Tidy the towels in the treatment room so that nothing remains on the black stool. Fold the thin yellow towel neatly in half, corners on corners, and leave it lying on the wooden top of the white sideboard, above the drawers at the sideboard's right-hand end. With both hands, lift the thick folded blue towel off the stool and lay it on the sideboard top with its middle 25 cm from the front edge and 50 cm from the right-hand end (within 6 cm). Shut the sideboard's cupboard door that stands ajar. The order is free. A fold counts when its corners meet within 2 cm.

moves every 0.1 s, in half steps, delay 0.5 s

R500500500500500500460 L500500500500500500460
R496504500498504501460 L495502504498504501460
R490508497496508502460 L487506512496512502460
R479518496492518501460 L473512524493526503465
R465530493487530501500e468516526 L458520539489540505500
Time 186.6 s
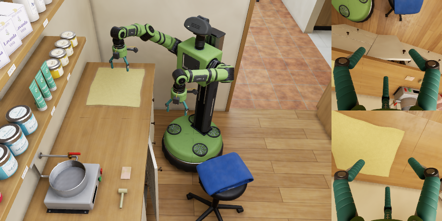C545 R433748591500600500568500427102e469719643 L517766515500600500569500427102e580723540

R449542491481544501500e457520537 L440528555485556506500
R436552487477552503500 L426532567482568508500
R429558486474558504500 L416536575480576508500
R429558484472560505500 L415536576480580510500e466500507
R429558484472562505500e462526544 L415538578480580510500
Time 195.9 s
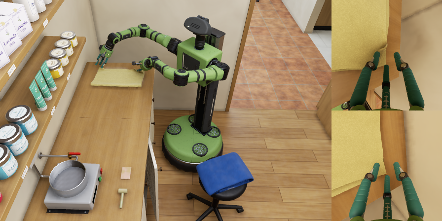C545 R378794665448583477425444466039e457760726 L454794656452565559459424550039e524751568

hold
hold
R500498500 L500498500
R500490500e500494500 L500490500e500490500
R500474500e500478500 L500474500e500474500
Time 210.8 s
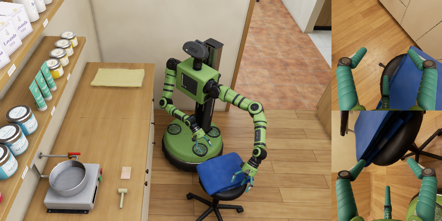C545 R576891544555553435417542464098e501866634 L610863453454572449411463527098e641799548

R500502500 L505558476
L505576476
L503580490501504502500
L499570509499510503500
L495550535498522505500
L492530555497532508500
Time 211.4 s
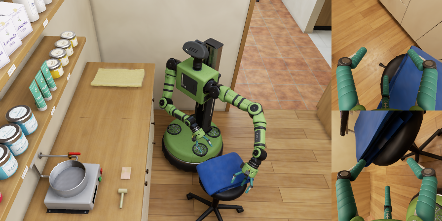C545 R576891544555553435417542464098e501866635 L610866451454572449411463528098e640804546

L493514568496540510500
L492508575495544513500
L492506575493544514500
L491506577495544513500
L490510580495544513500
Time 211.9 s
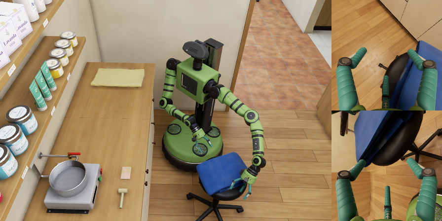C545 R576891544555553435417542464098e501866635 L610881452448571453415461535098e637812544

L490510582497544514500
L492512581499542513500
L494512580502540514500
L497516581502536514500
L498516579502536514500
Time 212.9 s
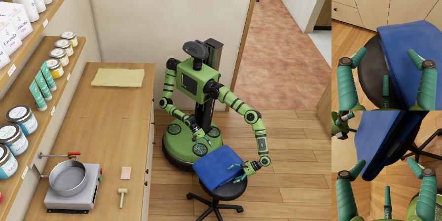C545 R576891544555553435417542464098e501866635 L608884484418556490458452577097e639813545

L478500531
L476502531
L475502530
L477504529
L480506525
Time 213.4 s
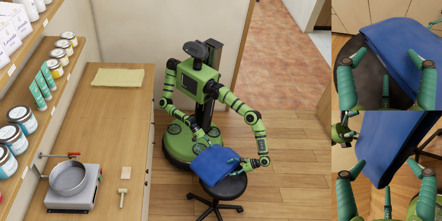C545 R576892544555554436417542464099e501866635 L607886496415552504474450583097e640811546

hold
R510492492 L485508517
hold
hold
L481508521
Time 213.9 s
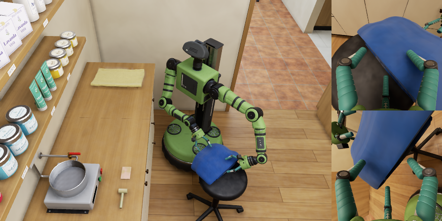C545 R575892545554555436416541464099e500866635 L604885501415552504475452584098e640805546

L476508527
hold
hold
hold
hold
R514486486 L482504520
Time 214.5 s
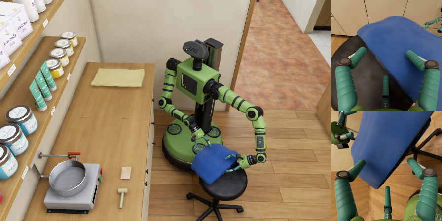C545 R575892545555554436416541464100e499866635 L603885501415553504474453584099e641804546

R514474486e516482491 L482490520e500488500
R514454486e516464491 L482472520e500470500
R514434486e516448491 L482450520e500450500
R514424486e517442489 L481434521e501440502
R514428486e517442489 L480436519e500442500
R514434486e517444489 L480442519e500448500
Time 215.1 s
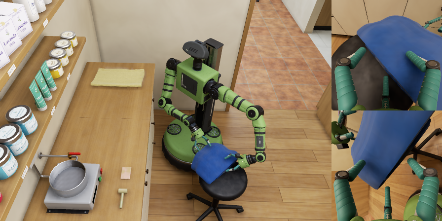C545 R574892545555554436417541464101e499866636 L603885502416554504474453584100e641803547

R514440486e518446491 L482448518e500454500
R514448486e518446492 L482456518e499462498
Re518458492 L482470518
hold
R512492487
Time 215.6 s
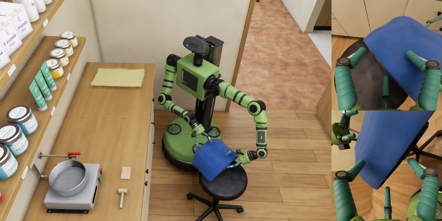C545 R575879545555554436417542464101e499855636 L603873502416555503473453584100e641790547

L480500519
hold
hold
L482496518
R514484486e517488489 L482490518e500498500
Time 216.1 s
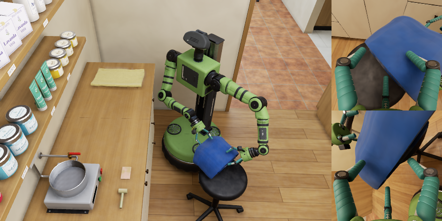C545 R575873545555553436417542463101e499848636 L603867502416555503473453584100e641784547

R514474486e517478489 L482480518e500488500
R514460486e518464491 L482466518e500474500
R512448487e518452491 L480454519e500462500
R512436487e517444489 L480444519e500450500
R512426487e516440487 L480434519e500442500
R514426486e516440487 L482434518e500440500
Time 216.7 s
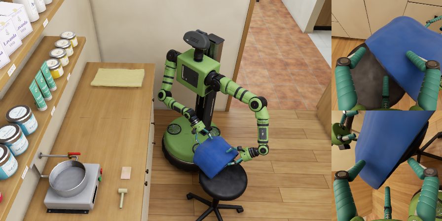C545 R575872545555553436417542464101e499847636 L603866502416555503473453584100e641783547

R514430486e516440487 L482438518e500444500
R514436486e517442489 L482442518e500450500
R514438486e517444489 L482444518e500450500
R512442487e517446489 L482446518e500454500
R512444487e518446491 L480450519e499456498
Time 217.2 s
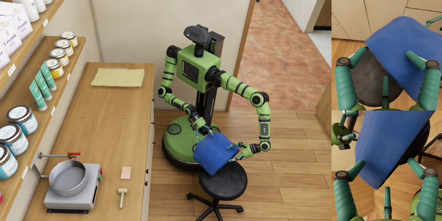C545 R575860545555554436417542464101e499836636 L603854502416555503473453584100e641772547

R512442487e518444491 L480448519e499454498
R514440486e518442491 L482446518e499452498
R514438486e517442489 L482444518e500450500
R514438486e517442489 L482444520e500452500
R512440487e515442489 L482444520e500452500
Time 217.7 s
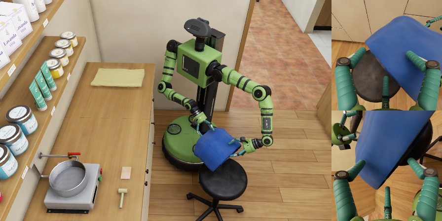C545 R575849545555553436417542464101e499825636 L603843502416555503473453584100e641760547

R512438487e515442489 L480444519e500450500
R512440487e517444489 L480444519e500452500
R512442487e518446491 L480448519e500454500
R514442486e518446491 L482446518e500454500
R514442486e517444489 L482446518e499454498
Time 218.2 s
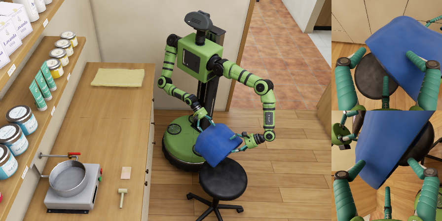C545 R575837545555553436417542463101e499813636 L603832502416555503473453584100e641749547

R514444486e518444491 L482450518e499456498
R512452487e518444492 L482458518e499464498
R513464488e518458492 L480470519
Re518474491 L482482520
hold
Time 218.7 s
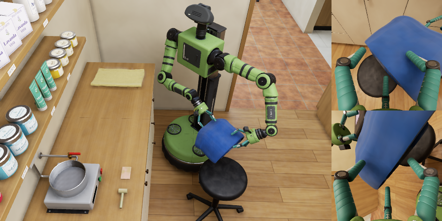C545 R575826545555553436417542463101e499802636 L603820502416555503473453584100e641737547

L482496518
hold
hold
R507492484 L475498517
R498494484 L466498516
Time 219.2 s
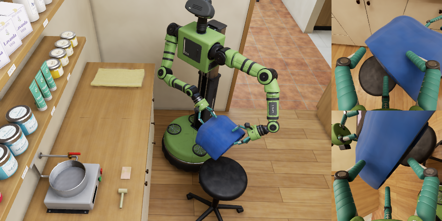C545 R575820545555553436417542464101e499795636 L603815502416555503473453584100e641732547

R483494481500504500500 L451500512
R472496479 L437500511
R457496474500506500500 L422502506508504510500
R446498473 L408502503
R436498470 L399502502508504510500
R431498470499506498500 L394500500508504508500
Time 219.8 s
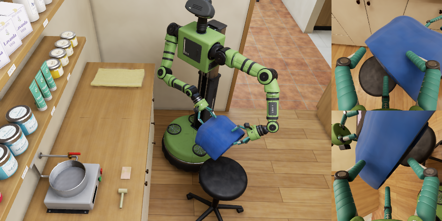C545 R573820545555553436417542464101e498795636 L601815502416555503473453584100e641732547

R431488470 L394490500508506508500
R437476472500508500500 L396478500
R443458472498508501500 L403462501508508508500
R448444474498510501500e471474488 L407448499508508508500
R453428474498510501500e472470485 L409430500508510508500
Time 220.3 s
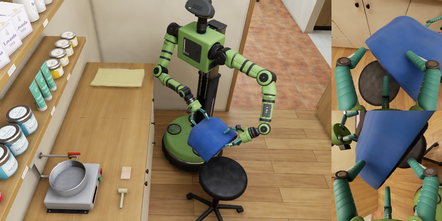C545 R559821542554554435416542465101e489792638 L586816499416554505474453585100e640735545

R457416474500512500500e475468482 L414418501508510510500
R460410476499512498500e479466481 L416410500508512508500
R462408475499512498500 L416408502508512508500
R462406475499512498500 L416406502508512508500
R462406475500512500500 L416408502508512508500
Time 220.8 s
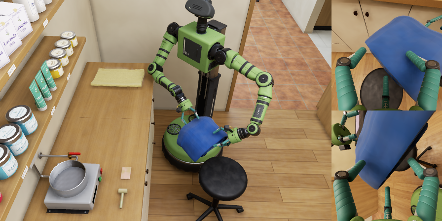C545 R544814539551554432415542469101e480788638 L570809495417555509478453586100e638739544

R459408474500512500500 L416406500508512508500
R457410474500512500500 L416408502508512508500
R452418479500510500500 L411412504508510508500
R446426483500510500500 L405420511508510508500
R432442493500508500500 L394434522
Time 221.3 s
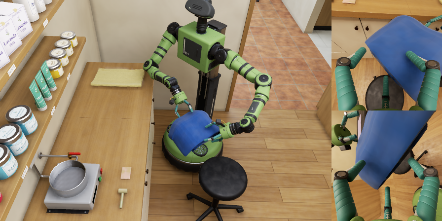C545 R534796537546553429413542476101e473781637 L556791491418555515484453587100e635741542

R421456502500508500500 L385446530509506507500
R405474511 L374464541
R394486520 L365476549509504507500
R385498526 L359486556
R381502527 L356490559
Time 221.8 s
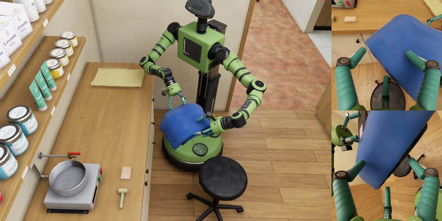C545 R521779536541553426412543481101e467773637 L540775488419554520490453588100e624748536

R382504529 L356492559507502506500
R382504529 L356492559
R382504529 L356492559
R383504531501504502500 L356490561
R384506535 L358490565
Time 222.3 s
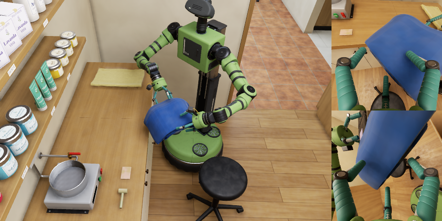C545 R497776542540552425411543482101e457770649 L515773495419554522492452588099e610753531

R387506540 L360490570507502506500
R392506547502504504500 L364492580
R395504556 L367492587507504506500
R402504566501506502500 L372492598
R405506574501506502500 L375490606507504506500
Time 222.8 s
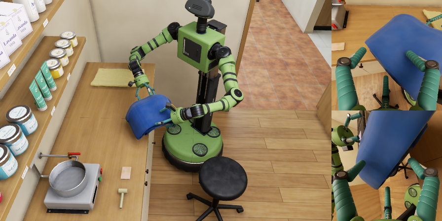C545 R470777551540552425411543483101e451768661 L488773503419554522492452588099e591756529

R408506581501506502500 L377492611507504506500
R411506582501506502500 L379490615507506506500
R412510581 L383494615
R416514580501504502500 L388498611509504505500
R421520576501504502500 L393504609509504505500
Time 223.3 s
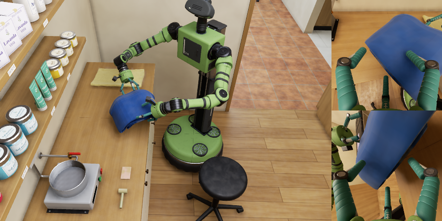C545 R446778566538552424411543485101e448766673 L463775518419554524494453588099e572756532

R429524568501504502500 L402510603
R443528556 L417512593
R457528543 L433512579507502506500
R474522526501502502500 L450508564
R487516512 L464502549
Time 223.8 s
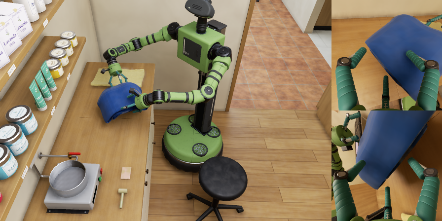C545 R425780586536553423410543488101e446764684 L440777537420554527497452588099e553756539

R497508499
R505504491 L484490530
hold
hold
hold
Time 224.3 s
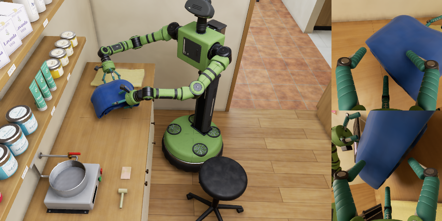C545 R414785598534553422410543490101e446763688 L428782548420553527498452588099e543756547

R508508484 L488496522
R505520481 L484508519
R500538478 L480524519
R498550479 L479536517
R506552482 L485540521
R516548487 L495538526
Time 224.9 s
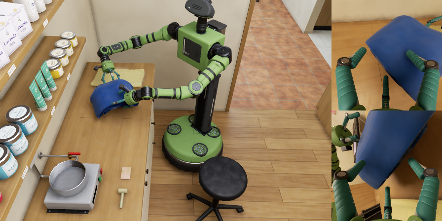C545 R413786599534553422410543490101e447763688 L428782549420553527498452588099e542757548

R529542490 L508534529
R534540493 L514530533
R534540494503500501507 L516528533
R529536492 L510522530
R521530489 L502514527
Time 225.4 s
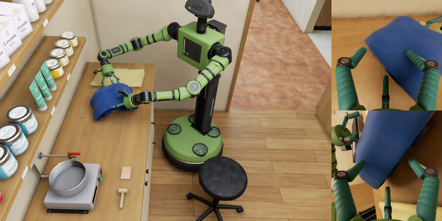C545 R412795598534553422410542489101e448766686 L426791549420553528499452588099e540760551

R517524489501500502506 L497510525
hold
R509510485
hold
hold
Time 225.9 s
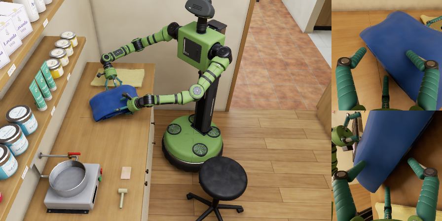C545 R416802600535553422410543489101e449770689 L430798550419552528499452588099e545766549

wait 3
R507506491503500501510 L493490516
R505506496 L496490510
R500502506 L501488497505500502503
R495496515 L505482487
R494480522 L511468478
R497456523501502502500 L515450474
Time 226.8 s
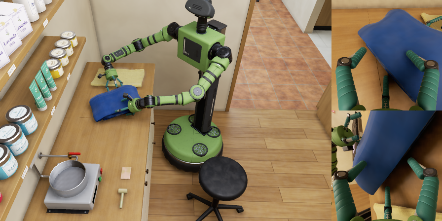C545 R417803600535552422410543489101e450770689 L431799551419552528499452588099e545766550

R509430518 L523428482
R527412513 L537414489
R553402508 L562404492
R576396506 L581396493
R592394503 L596394493
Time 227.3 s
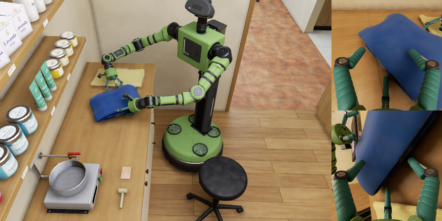C545 R416802602535553423410543489102e449769692 L432796549419552529500450587102e547765547

R595394504 L599394494
R583410503 L585410495
R564430502 L564430498
R538460502 L537460500
R515482500
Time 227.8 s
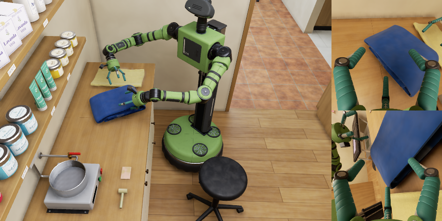C545 R425782604533554422410542490102e449762704 L443777546419551529499450587102e560758537

L504494498
hold
hold
hold
hold
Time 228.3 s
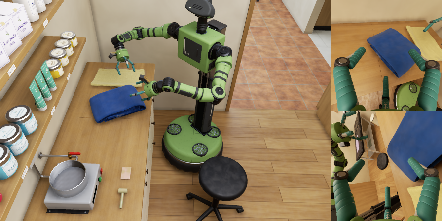C545 R439767605533554422410542490102e450756709 L458761546419551529499450587102e571752531

hold
hold
hold
hold
hold
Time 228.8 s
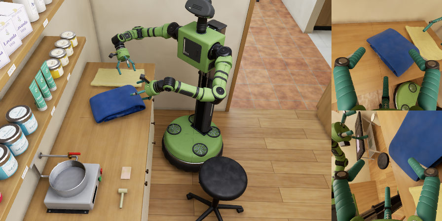C545 R440766605534553422410542490102e450756709 L458761546419551529499450587102e571752531

hold
hold
hold
hold
hold
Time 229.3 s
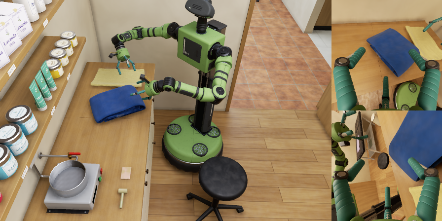C545 R439766605534553422410542490102e450756709 L458761546419551529499450587102e571752531

hold
hold
hold
hold
hold
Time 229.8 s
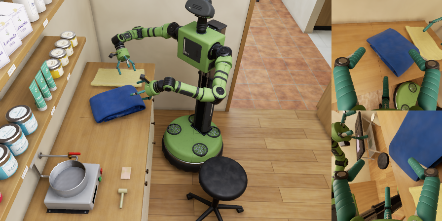C545 R439766605534553422410542490102e450756709 L458761546419551529499450587102e571752531

done
